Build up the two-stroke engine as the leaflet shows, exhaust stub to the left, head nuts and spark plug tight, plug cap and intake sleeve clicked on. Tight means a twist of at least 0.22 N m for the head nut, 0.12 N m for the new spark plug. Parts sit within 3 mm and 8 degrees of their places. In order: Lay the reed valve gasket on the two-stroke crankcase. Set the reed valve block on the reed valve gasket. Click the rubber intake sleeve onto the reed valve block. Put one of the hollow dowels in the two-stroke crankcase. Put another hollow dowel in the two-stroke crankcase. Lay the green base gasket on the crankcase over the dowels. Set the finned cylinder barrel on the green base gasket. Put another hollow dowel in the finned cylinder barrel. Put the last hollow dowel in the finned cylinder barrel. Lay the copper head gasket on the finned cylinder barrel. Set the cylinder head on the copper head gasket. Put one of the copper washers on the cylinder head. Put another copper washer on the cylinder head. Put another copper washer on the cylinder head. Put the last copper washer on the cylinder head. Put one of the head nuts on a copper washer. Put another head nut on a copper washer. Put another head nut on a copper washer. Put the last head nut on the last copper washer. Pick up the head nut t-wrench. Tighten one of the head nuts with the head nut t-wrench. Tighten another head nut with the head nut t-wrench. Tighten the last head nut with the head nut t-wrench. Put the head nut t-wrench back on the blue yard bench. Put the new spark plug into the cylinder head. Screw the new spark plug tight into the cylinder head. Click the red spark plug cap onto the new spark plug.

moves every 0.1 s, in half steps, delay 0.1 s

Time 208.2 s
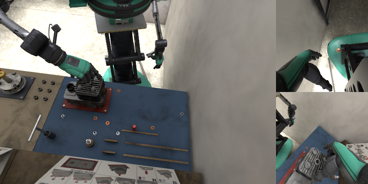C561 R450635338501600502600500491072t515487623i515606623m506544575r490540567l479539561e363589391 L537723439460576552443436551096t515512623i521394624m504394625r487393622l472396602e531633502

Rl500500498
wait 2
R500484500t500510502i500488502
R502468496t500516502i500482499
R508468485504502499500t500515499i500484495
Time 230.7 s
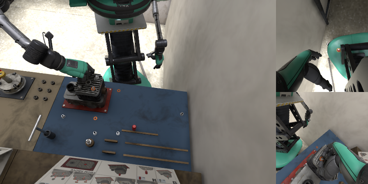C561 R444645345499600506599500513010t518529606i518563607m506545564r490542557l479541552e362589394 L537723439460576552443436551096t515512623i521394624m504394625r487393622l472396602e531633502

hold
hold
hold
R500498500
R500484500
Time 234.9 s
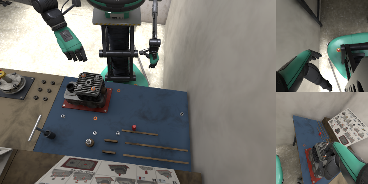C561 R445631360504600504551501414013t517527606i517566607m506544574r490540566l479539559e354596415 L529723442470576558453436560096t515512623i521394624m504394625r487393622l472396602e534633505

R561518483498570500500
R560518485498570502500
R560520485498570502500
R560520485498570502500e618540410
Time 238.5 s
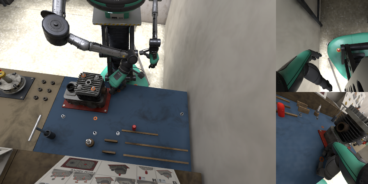C561 R481687351503600496421499438013t517527606i517566607m506544574r490540566l479539559e422608375 L529723442470576558453436560096t515512623i521394624m504394625r487393622l472396602e534633505

Rt500505500i500496500
R500504500
hold
Ri500496500
hold
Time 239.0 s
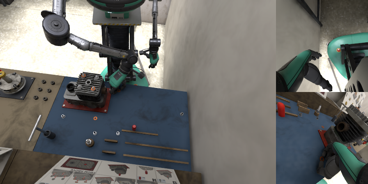C561 R481687351503600496422499438007t517532606i518562607m506544574r490540566l479539559e422608375 L529723442470576558453436560096t515512623i521394624m504394625r487393622l472396602e534633505

Rt500502500i500496500
R500502500t500503501i500496501
Rt500499500i500499500
R500504500t501502499i501498499m500500499r500500498l500500499
Rt501502498i501497498m500500497r500500497l500500497
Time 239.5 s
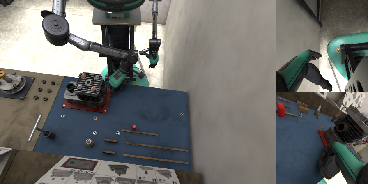C561 R481687351503600496421499438006t517532607i518561608m506544574r490540566l479539559e422608375 L529723442470576558453436560096t515512623i521394624m504394625r487393622l472396602e534633505

Rt501504499i501496499r500500497
Rm500500497r500500497l501501498
Rm500500497r500500497l501501498
Rm500500497r500500497l501501498
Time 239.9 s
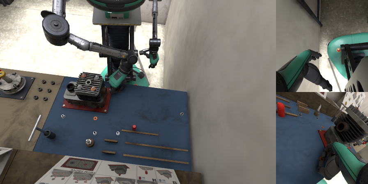C561 R481687351503600496421499438006t517532606i518561608m506544570r490540562l479540556e422608375 L529723442470576558453436560096t515512623i521394624m504394625r487393622l472396602e534633505

hold
R500500500m500500497r500501498l500500498
hold
hold
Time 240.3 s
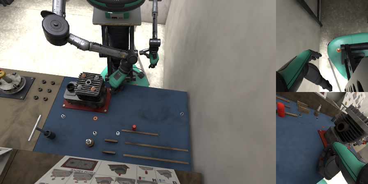C561 R481687351503600496421499438006t518532607i519561608m507544566r490541559l479541553e422608375 L529723442470576558453436560096t515512623i521394624m504394625r487393622l472396602e534633505

R500498500t500504498i500496498m500501498r500501498l500501499
R500490500
R500476500
R500456500500498500500
R500432500
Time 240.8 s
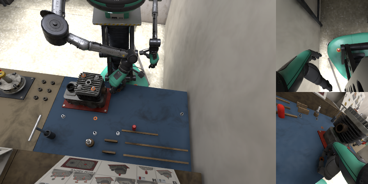C561 R481684351503600496422499438006t517532607i518561608m507545564r490541557l478542552e420606374 L529723442470576558453436560096t515512623i521394624m504394625r487393622l472396602e534633505

R500408500500496500500e481454488
R500388500500494500500e481442488
R498378498500494500500e481438490
R498374498502494500500e483414492
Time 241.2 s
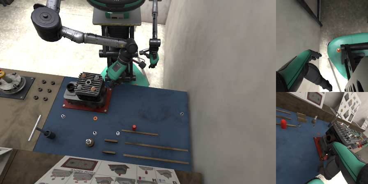C561 R481663351503600495424500435006t517532607i518561608m507545564r490541557l478542552e416595372 L529723442470576558453436560096t515512623i521394624m504394625r487393622l472396602e534633505

R487384494502492500500e484388496
R471400486500486502500e471378506
R449426475502482502500e447390520
R426446463502476500500e418422530
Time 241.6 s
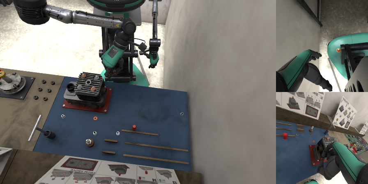C561 R477640349503600495430499429006t517532607i518561608m507545564r490541557l478542552e409571373 L529723442470576558453436560096t515512623i521394624m504394625r487393622l472396602e534633505

R407466452502470500500e390462539
R394482446502466500500
R396490449500468500500
R407496454500472500500
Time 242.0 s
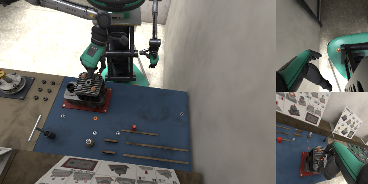C561 R457634339504600498447500415006t517532607i518561608m507545564r490541557l478542552e385567383 L529723442470576558453436560096t515512623i521394624m504394625r487393622l472396602e534633505

R428502465500476500500
R449512473500482500500
R470524484498488500500
R485530492498494500500t500503498r499501500
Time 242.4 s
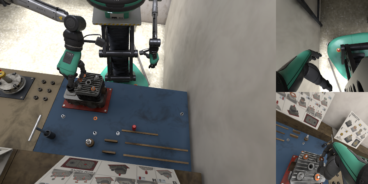C561 R443635332504600499461500408006t517532607i518561608m507545564r490541557l478542552e373571390 L529723442470576558453436560096t515512623i521394624m504394625r487393622l472396602e534633505

R496524500t500502499i500498499m500499501r499501501l500499501
R500512500500500500500m500499502r500500502
Rm500499503l501499502
hold
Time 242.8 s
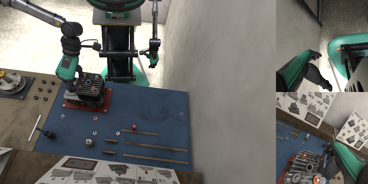C561 R442640331505600498463500407006t517532607i518561608m507544566r490542559l478541553e373572390 L529723442470576558453436560096t515512623i521394624m504394625r487393622l472396602e534633505

hold
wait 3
R500502500
R500506498
R500510498
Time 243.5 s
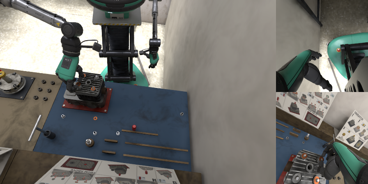C561 R442640331504600498463500407005t517532607i518561608m507544567r490542560l479540554e373572390 L529723442470576558453436560096t515512623i521394624m504394625r487393622l472396602e534633505

R500510498
R500508498
R500508500
R500510500
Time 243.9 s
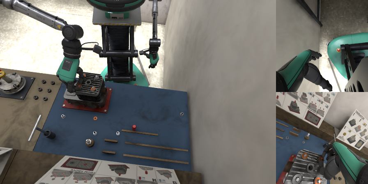C561 R442642331504600498463500407005t517532607i518561608m507544567r490542560l479540554e373573390 L529723442470576558453436560096t515512623i521394624m504394625r487393622l472396602e534633505

R500510500
R500510500
R502510500
hold
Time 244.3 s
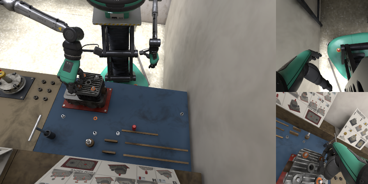C561 R442645331504600498463500407005t517532607i518561608m507544567r490542560l479540554e373574389 L529723442470576558453436560096t515512623i521394624m504394625r487393622l472396602e534633505

hold
Rt500501499m500500501r500500501
Rt500501500i500499500
Rt500499500i500501500m500500499r500500499
Rm500500499r500500499
Rt500498500i500502500
Rt500496500i499505500m500500503r500500502l500500502
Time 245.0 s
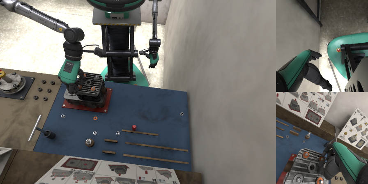C561 R442645331504600498463500407007t517531607i518562608m507544567r490542560l479540554e373574389 L529723442470576558453436560096t515512623i521394624m504394625r487393622l472396602e534633505

Rt500497500m500500505r500500503
Rm500500505r499500503
Rm500500504r500500502l500500502
Rr500500502
